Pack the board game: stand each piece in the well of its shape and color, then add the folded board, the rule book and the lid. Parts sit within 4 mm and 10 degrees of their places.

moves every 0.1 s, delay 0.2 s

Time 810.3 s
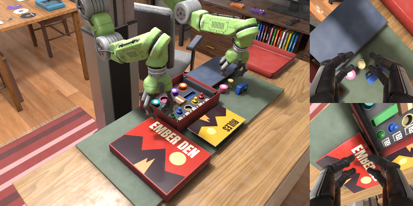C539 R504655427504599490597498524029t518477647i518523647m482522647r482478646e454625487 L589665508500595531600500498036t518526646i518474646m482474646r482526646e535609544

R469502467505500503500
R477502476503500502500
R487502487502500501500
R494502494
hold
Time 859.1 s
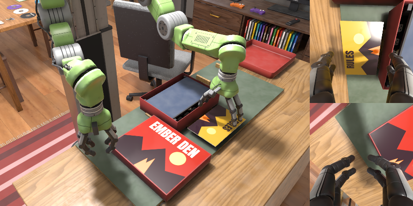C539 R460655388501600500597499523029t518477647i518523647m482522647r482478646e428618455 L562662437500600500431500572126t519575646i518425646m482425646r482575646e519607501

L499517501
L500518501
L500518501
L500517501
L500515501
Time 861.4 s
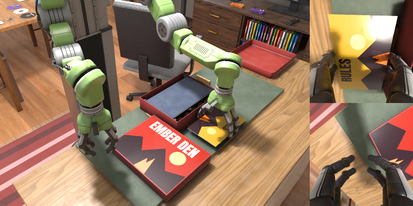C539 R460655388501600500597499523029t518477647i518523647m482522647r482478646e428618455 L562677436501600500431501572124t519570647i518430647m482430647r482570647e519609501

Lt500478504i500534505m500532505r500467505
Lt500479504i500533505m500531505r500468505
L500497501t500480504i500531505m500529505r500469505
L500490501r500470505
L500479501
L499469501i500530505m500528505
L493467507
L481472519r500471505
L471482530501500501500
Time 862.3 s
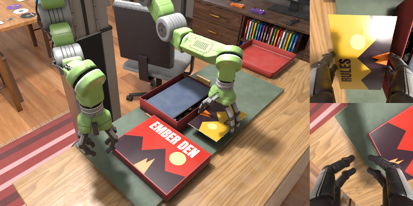C539 R460655388501600500597499523029t518477647i518523647m482522647r482478646e428618455 L562668437501600499431501572124t519570647i518430647m482430647r482570647e518609502

L465491537
L463497539
L462501539
L462504538
L463507538
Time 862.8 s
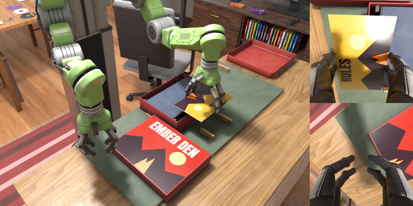C539 R460655388501600500597499523029t518477647i518523647m482522647r482478646e428618455 L547659452501600499431502572124t519570647i518430647m482430647r482570647e508619516

L469510533502499501500
L477514524
L486514514
L493509507
L497505503
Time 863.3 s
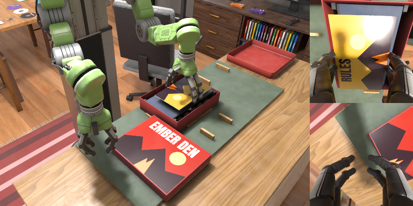C539 R460655388501600500597499523029t518477647i518523647m482522647r482478646e428618454 L530662469501600500430501572124t519570647i518430647m482430647r482570647e495626533

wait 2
L500501501
hold
L500502501
L500505501499501500500
L501506502t500481504m500527505
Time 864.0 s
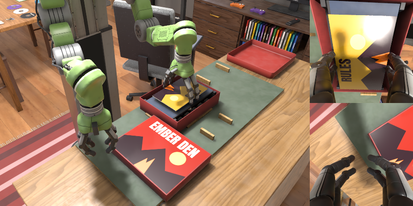C539 R460655388501600500597499523029t518477647i518523647m482522647r482478646e428618454 L529664471500600500430500572124t519570647i518430647m482430647r482570647e494626535

L500506502
L500505501499500500500
L500505501
L500504501
hold
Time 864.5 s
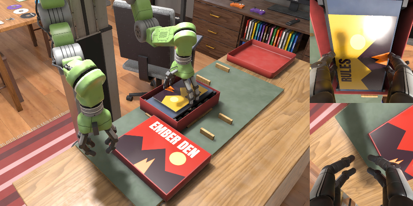C539 R460655388501600500597499523029t518477647i518523647m482522647r482478646e428618454 L529666471500600499431500572124t519570647i518430647m482430647r482570647e494628536

hold
Lt500485504i500523505m500520505r500478505
Lt500495501i500507502m500507502r500493502
Lt500501500i500499500m500499500r500501500
Lt500501500i500499500m500499500r500501500
Lt500502500i500499500m500499500r500502500
Lt500502500i500498500m500498500r500502500
Lt500506497i500495497m500495497r500506497
Lt500507497i500494497m500494497r500508496
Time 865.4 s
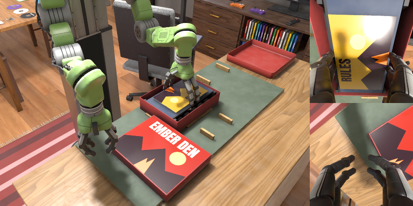C539 R460655388501600500597499523029t518477647i518523647m482522647r482478646e428618454 L529667471500600499431500572126t519572647i518427647m482427647r482573647e494628536

Li500495497m500495497r500506496
Lr500503498
Lt500501499i500498499m500498499
hold
hold
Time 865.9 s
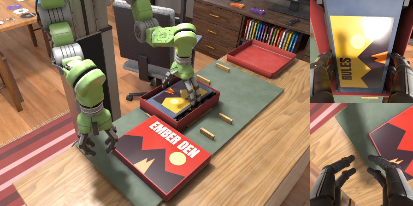C539 R460655388501600500597499523029t518477647i518523647m482522647r482478646e428618454 L529667471500600499431500572126t519580644i518421644m482421644r482580643e494628536

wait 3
R503501500499490501500t500495500i500505500m500506500r500494500 L499491493500506499500t500493504i500505503m500505503r500496503
R507502500498479502500t500489500i500511500m500511500r500489500 L498481484499513497500t500487503i500511503m500510503r500490503
R510503500497471502500t500484500i500516500m500516500r500484500 L496480471498523495500t500487503i500512503m500511503r500488503
R511503499496466502500t500484500i500517500m500517500r500483500 L495485462497531494500i500510501m500510501r500489501
R512502499496463501500r500488500 L495490456496535493500t500499500i500511500m500511500r500490500
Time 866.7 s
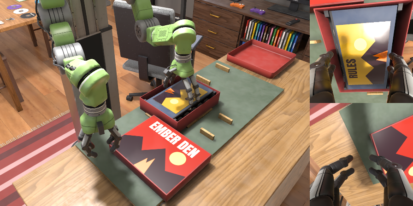C539 R462656388499600499590502543042t518470647i518529647m482528647r482471646e429617454 L529661466503600498441503581126t519571646i518427646m482427646r482574646e495626534

R512502500495463501500 L495494455494537493500i500512500m500512500r500488500
R511503500495463500500 L495496455493538494500t500498500i500512500m500512500r500487500
R511503500495463500500 L495498456492538495500t500491500i500512500m500512500r500487500
R511502500495464499500 L496499456491537496500t500489500i500512500m500512500r500487500
R511502500495464498500 L496500456490537497500t500490500i500511500m500511500r500489500
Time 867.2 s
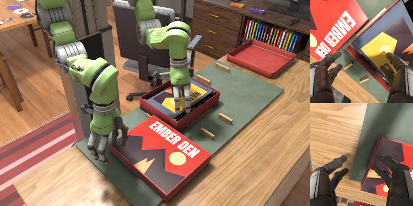C539 R468657387501600490544509590070t518457647i518543647m482543647r482457646e430617457 L526657442509599486505514599105t519566647i518445647m482444647r482556646e496623521

R511502500496463498500 L497503456490538498500t500491500i500505500m500505500r500494500
R511503499496463498500 L497507458491536499500t500491500i500504500m500504500r500496500
R511503499496463497500 L498510468492527500500t500490500
R511502499497464496500 L499513480494518500500t500499500i500506500m500506500r500494500
R511501499498464496500 L500510491496510500500t500490499i500520497m500521497r500480497
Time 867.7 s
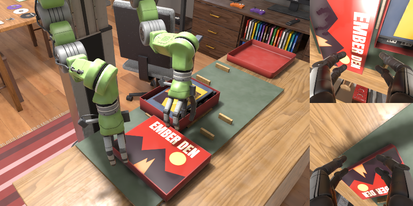C539 R474658386512598487478516596070t518457647i518543647m482543647r482457646e429618458 L524658418497595469565525572078t518550647i518456647m482455647r482544646e500618509

R511502499498464495500 L500505497t500498500i500499500m500501500r500501500
R511502499498463495500 Lt500496500i500501500m500502500r500499500
R511502498498463495500 Li500489501m500489501r500511501
R511502498499463495500
R512502498500464495500
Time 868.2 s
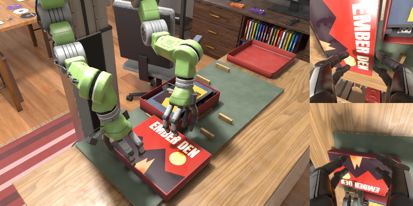C539 R481658385526597496424523561070t518457647i518543647m482543647r482457646e429617455 L523661414493594466573528562065t518543647i518462646m482463646r482538646e502617507

R512502498501464495500
R512502498502464496500
R512502498502463496500
R512502498502463496500
R512502498503464496500
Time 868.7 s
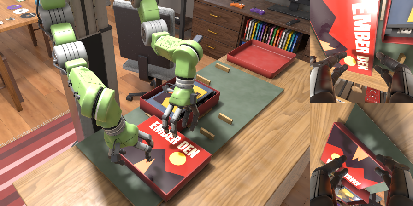C539 R487660384529594518404530501070t518457647i518543647m482543647r482457646e434610443 L523661414493594465573529562070t518543647i518457646m482457646r482543646e502617507

R513501498503465497500
R511501499502469498500
R509501500501476498500
R505500500501487499500
R502499501500495500500
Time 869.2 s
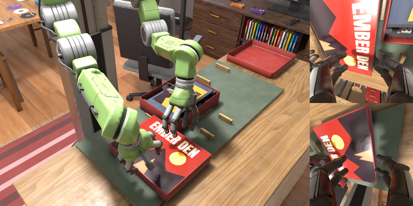C539 R493661383516591538423536447070t518457647i518543647m482543647r482457646e445596427 L523661413493594465573528562070t518543647i518457646m482457646r482543646e502617507

hold
hold
hold
R500501501 L500501501
R500502501 L500502501
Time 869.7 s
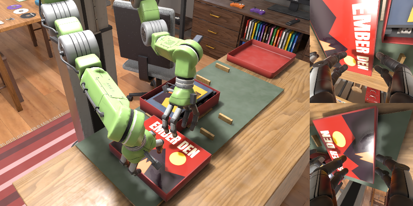C539 R494660383514591540428537441070t518457647i518543647m482543647r482457646e448592424 L523661414493594465573529562070t518543647i518457646m482457646r482543646e502618507

R500507501 L500508501
R501513502 L500514501500501500500
R501517502 L499517501
R501516502 L499516501
R500514502 L500514501
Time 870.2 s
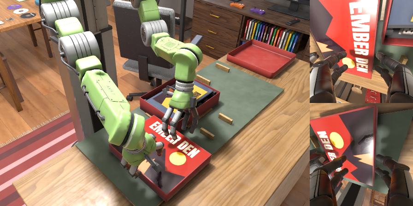C539 R494664383514591540428537441070t518457647i518543647m482543647r482457646e448593424 L523665413493594466573528562070t518543647i518457646m482457646r482543646e502618507

R500513502 L500513501
R500510501 L500510501
R500508501 L499508501
R503505504 L497505498
R505502507 L495502496
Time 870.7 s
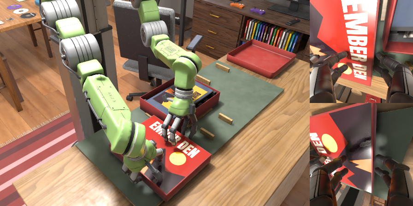C539 R494671383514591540428537442070t518457647i518543647m482543647r482457646e449594423 L523672413493594466573528562070t518543647i518457646m482457646r482543646e501619508

R506500507 L494500495
R506500507 L494500496
R505501506i500497500m500497500 L494501497r500498501
R504501506i500494500m500494500 L495501497t500495500i500506500m500506500r500492501
Ri500492500m500492500 Lt500487499i500515498m500515498r500482499
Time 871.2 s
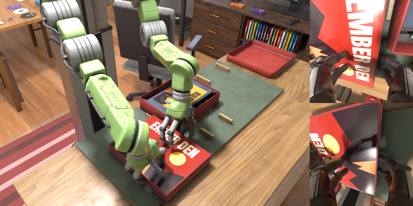C539 R497671385513591539428536441075t518457647i518548647m482548647r482457646e449596424 L521672411493594466573528562074t518547647i518457646m482457646r482548646e501618506

Ri500490500m500490500 Lt500479498i500525496m500525496r500470497
Ri500489500m500489500 Lt500473497i500527494m500527494r500463494
Ri500487500m500487500 Lt500480498i500516498m500512498r500472497
R503500505i500485500m500485500 L496499498t500489499i500504500m500494502r500484498
R503489505i500483500m500483500 L495489498t500494499i500500501m500484504r500490499
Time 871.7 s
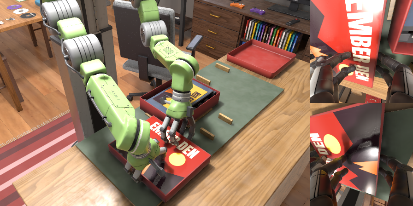C539 R497671385513591539427535441078t518457647i518551646m482551646r482457646e450596425 L521672411493594466573528562059t518543647i518468644m482482642r482543647e501618506

R503477505i500481500m500481500 L495477498t500497499i500497501m500484503r500493499
R503468506i500480499m500479499 L496467499t500498500i500494502m500488502r500495500
R503465507i500479499m500479499 L497464500t500497500i500491502m500492501r500495500
R504466512502501499500m500480499 L499465504499502501500t500496500i500492501m500494500r500494500
R505469519502503499500i500482499m500482499 L502469509499504501500t500495500m500495500r500493500
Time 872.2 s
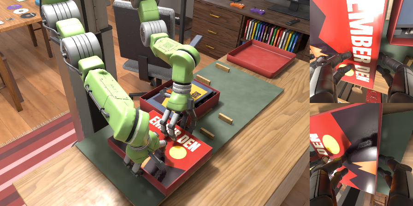C539 R496661384513591538427535441073t518457647i518546646m482547646r482457646e448595426 L521662411493594466573528562065t518547646i518467646m482466646r482547646e501617506

R506479529502507499500m500483499 L507479517500508501500t500492500i500501500m500499500r500489500
R507489538502510499500 L510488523500511501500t500487500i500508499m500507499r500482500
R507497544502512500500 L512494526500513501500t500481499i500516497m500516497r500473498
R507499546502514499500i500487499 L512498526499515501500t500477498i500519496m500520496r500468497
R507500547502515499500i500487499m500486499 L511500525500517501500t500481498i500511498m500511498r500473497
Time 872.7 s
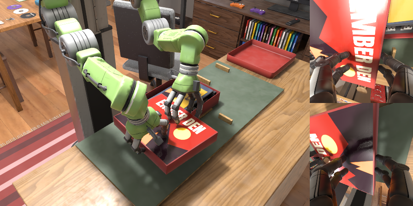C539 R498650396518592536421535450068t518457647i518541646m482541647r482457646e445597436 L526651420489594467580528553069t518550646i518465646m482465646r482550646e503616508

R507500547503516499500i500487499 L509501523500518501500t500488499i500502501m500499501r500482499
R507500547503517498500m500485498 L508501521500519501500t500493500i500495502m500490503r500488500
R506500546502518498500m500484498 L507502520500519502500t500495500i500492502m500487503r500492500
R506499546502518499500 L506502518500519501500t500496500i500490502m500489501r500493500
R506499544502518499500 L505502517500520501500t500496500i500491501m500492500r500494500
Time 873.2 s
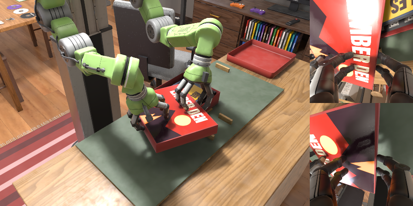C539 R499650415527591530411535472070t518457647i518543646m482544647r482457646e436609456 L534650432481594470591528530055t518544646i518474644m482475645r482544646e508617514

R506500542501519498500 L504501515500520501500t500496500i500493501m500494500r500494500
R506500540501519498500 L503501514501519501500m500495500
R506500539502519499500i500488499 L501501512501519501500t500493500i500499500m500499500r500490500
R507500536503518499500 L500502511502519502500t500488500i500506499m500506500r500483500
R508500535503518498500i500490500m500488499e483503516 L500502510502519502500t500483500i500513498m500513499r500476499e505491495
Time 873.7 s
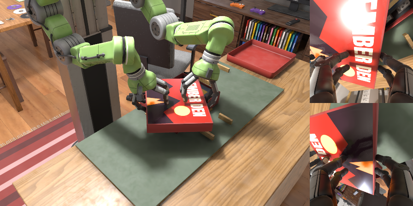C539 R502650439537591519407536507067t518457647i518540646m482541646r482457646e424618473 L539650441472594480596528494072t518550646i518462647m482462646r482550646e512614514

R508500534502519498500e491501508 L499502509502520502500t500480499i500516498m500517498r500472498e506483492
R509499533502519499500i500490500m500489499e487503509 L497503509503520502500t500484499i500509499m500509498r500477498e503487495
R510498532502519499500i500489499 L495503509503519502500t500490499i500499500m500499500r500485499
R511499531502519499500 L494505509503519502500t500494499i500494501m500491501r500490499
R512498529501519498500 L494504509502519502500t500496500i500492501m500489502r500493500
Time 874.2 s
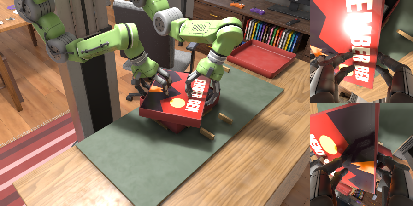C539 R505650457540591509415534540070t518457647i518543647m482544647r482457646e415621482 L541650446467594494588529463055t518544647i518473645m482477644r482544646e516608511

R512498529501519499500 L493505510502519502500t500497500i500491501m500490501r500495500
R512498528502518499500m500486499 L493505510502519502500t500497500i500493501m500493501r500495500
R512499525502517499500m500486499 L494505509503518502500t500496500m500495500r500494500
R511500521501516500500 L494505508503516502500t500496500i500496500m500496500r500494500
R509500513500510500500 L494504506502510501500t500493500i500501500m500501500r500490500
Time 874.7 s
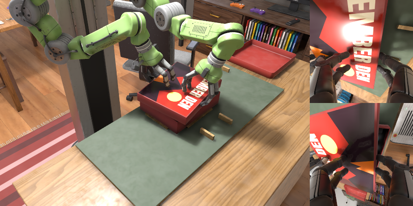C539 R509650472540591499432531567069t518457647i518542646m482542646r482457646e413622482 L540652451465593509570532437069t518548646i518463646m482464646r482548646e517601508

R505500505500505499500i500491499 L496504504501505501500t500489500i500507499m500507499r500484500
Rm500489499 Lt500484499i500513498m500513498r500478499
Ri500492500 Lt500483499i500514498m500513498r500476498
Rm500489500 Lt500488499i500505499m500505499r500482499e499477501
L496503503t500493500i500497501m500496501r500488500
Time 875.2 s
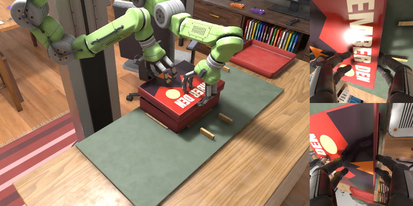C539 R511650478539592495441529575069t518457647i518542646m482542646r482457646e415623482 L539652452466593515562534429060t518546646i518469645m482470645r482546646e516598506

R503500497 Lt500497500i500492501m500491502r500493500
R502502498500501497500 L495505503501500500500t500498500i500491501m500490501r500495500
R501505498 L495508503502501498500t500498500i500492501m500492501r500495500
R501508498500501497500m500487499 L495510503t500497500m500494500r500495500
R502509498 L496510503i500496500e499498500
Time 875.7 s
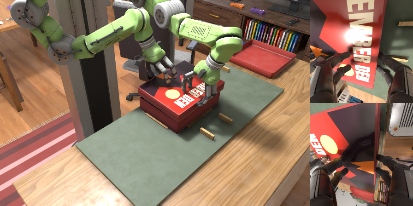C539 R511651478540591496442529576070t518457647i518543647m482543647r482457646e415623482 L539653452467593515562534429066t518547646i518465646m482465646r482547646e516598507

R502506501 L497509505t500494500i500499500m500499500r500491500e500496501
R502503504e501499500 L497506507t500489500i500506500m500506500r500484500e499495503
R502502505i500491499e503503500 L497505509t500485500i500513499m500513499r500478499e499496505
R502502504m500489498e503503500 L497505509t500483499i500515498m500515498r500475498e499497504
R502504502i500491499e502502500 L497507507t500487499i500508499m500508499r500481499e500498502
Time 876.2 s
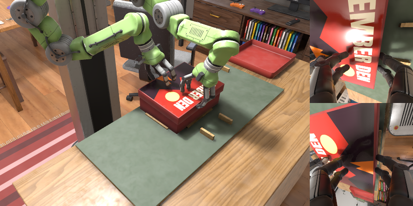C539 R511654479541591496442529576069t518457647i518542647m482542647r482457646e413623482 L539656453468593516562533429071t518549646i518462646m482462646r482549646e515598507

R503507499e501501500 L497510505t500492499i500498500m500498500r500487499e500499501
R503508498e501501500 L496511504t500495500i500493501m500492501r500491500e500499500
R502506497e501500500 L496510504t500497500i500490501m500490501r500494500e500499500
R502504497e501500500 L496508503t500497500m500492501r500495501e500499499
Rm500488499e502500500 L496506503t500497500i500495500m500493501r500495500e500499499
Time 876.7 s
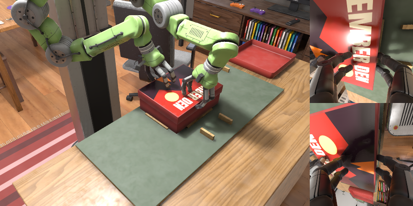C539 R511657480541591496442529576070t518457647i518543646m482543646r482457646e412625482 L539659455468594516562533429061t518545647i518468646m482469646r482545646e515599509

R502501498i500491500 L497504503t500497500i500497500e500498499
Lm500497500r500494500e501498499
Rm500489500 Lt500492500i500503500m500503500r500488500
Ri500492500 Lt500488499i500509499m500509498r500482499
R502500498 L497503502t500483499i500515498m500515498r500476498
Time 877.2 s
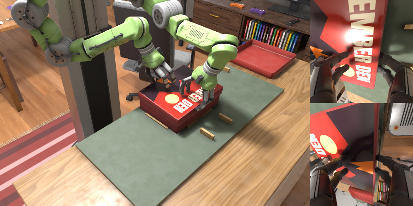C539 R511658480541591496442530576069t518457647i518542646m482542646r482457646e412625482 L539660455468593516562533429071t518549646i518461646m482461647r482549646e515599509

R502503497i500492500 L497506502t500485499i500511498m500511498r500479498
R502506497i500492500 L496508502t500491500i500501500m500501500r500486500
R502509497497500498500 L496510503499499501500t500495500i500495501m500494501r500491500
R502510498495500498500 L496510504497500501500t500497500i500491502m500491502r500494501
R502510499494501499500 L496509505496500501500t500498500i500492501m500491501r500495500
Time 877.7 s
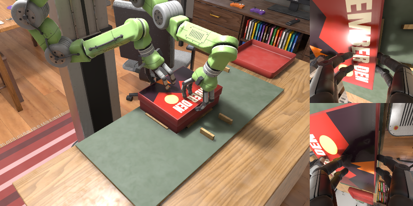C539 R511659480541591496442529576071t518457647i518544647m482544647r482457646e411625482 L539661455469594516562533429055t518543646i518472645m482474645r482544646e515599508

R503509499494501499500i500490500 L496509504497500501500t500498500i500494501m500493501r500495500
R502507499 L496508504498500501500i500496500m500495500r500495500
R502505499497500499500 L497507503498500501500t500497500i500496500m500496500r500495500
Ri500491499m500488499 Lt500494500i500499500m500499500r500492500
Lt500491500i500505500m500506500r500486500
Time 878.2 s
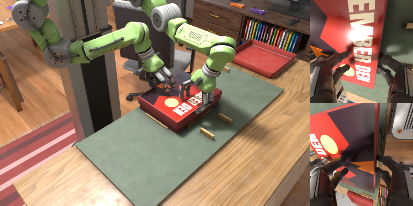C539 R511664480541590490442535574070t518457647i518543647m482543647r482457646e410626482 L538665455468594510562529427069t518548646i518463647m482463646r482548646e514604511

Lt500487500i500511499m500511499r500481499
Li500511499m500511499r500481499
R502500498t500497500i500495500m500492499r500497500 Lt500492499i500505499m500504499r500487499
R500500501t500492499i500501500m500498500r500492500 L499503501t500499500i500497500m500496500r500498500
R497499503t500488500i500507501m500504501r500488500 L501502499t500503500i500494501m500492501r500503500
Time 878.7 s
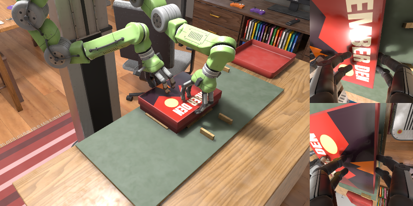C539 R511665481541590489442535573070t518457647i518543646m482542647r482457646e410626482 L539665455468594509562528426061t518545647i518468646m482470646r482545647e514604512

R496499504i500509501m500507501 L503501497t500504500i500494501m500492501r500504500
R495500505t500495500i500510500m500509500 L503500496t500505500i500494501m500494501r500505500
R496500504m500509500 L503499496t500508500i500486500m500486500r500509500
R497500503i500504499m500507499 L502499497t500510500i500482500m500482500r500511500
R497499503 L502499498t500506500r500508500
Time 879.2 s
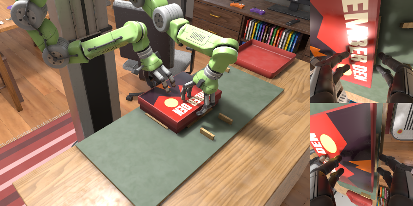C539 R510664482542590488443537573089t518445647i518551647m482548647r482446647e409626481 L540665454467594510562529427070t518548647i518463647m482463646r482548647e515603510

R497496504 L502496498t500501500r500502500
R497484504 L502484498r500498500
R497473503 L502472498
R497465503 L502465499
R497464503 L501464499
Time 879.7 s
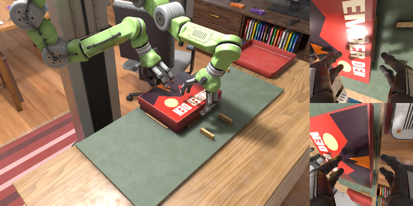C539 R508659484542590488443537573093t518445647i518555647m482555646r482445646e408625481 L542660452467594509562529427094t518555647i518445647m482446647r482556647e516601509

R498471502e509496501 L501471499e502473496
R498482502e508499501 L501481499e502475496
R499491501 L500490499
R500496501 L500496499
hold
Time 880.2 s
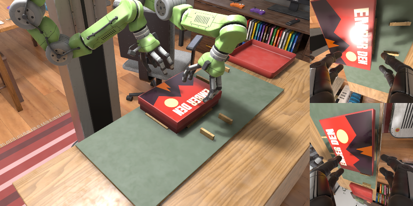C539 R507644485543590488443537573093t518445647i518555647m482555646r482445646e412623482 L542645451467594509562528427094t518555647i518445647m482445647r482555647e517590508

hold
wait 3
R499500501
R498500502
hold
L499500501
